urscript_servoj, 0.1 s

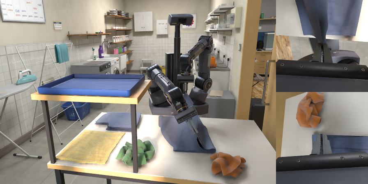R joints -3 61 6 46 -5 39 13, 776 -92 911, 55 37 -75, -5 -88 -47, 4. L joints -62 27 -22 96 -6 72 27, 348 -29 1001, 0 0 -100, -29 -96 0, 3. Torso joints 442. Base. Camera 1790 -434 1415, -96 5 -27, 6 100 -3
servoj([-0.0532, 1.0649, 0.1101, 0.8066, -0.0829, 0.6830, 0.2201]) # right
rq_move(246) # right
servoj([-1.0895, 0.4729, -0.3817, 1.6814, -0.0975, 1.2551, 0.4735]) # left
rq_move(247) # left
set_torso([0.442])
set_base([0.000, 0.000, 0.0000])

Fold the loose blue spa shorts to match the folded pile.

servoj([0.0147, 1.0581, 0.1726, 0.8396, -0.0496, 0.6647, 0.1460]) # right
rq_move(252) # right
servoj([-1.1062, 0.5294, -0.3618, 1.6907, -0.0765, 1.1970, 0.5110]) # left
rq_move(255) # left
set_base([0.000, 0.000, -0.0001])
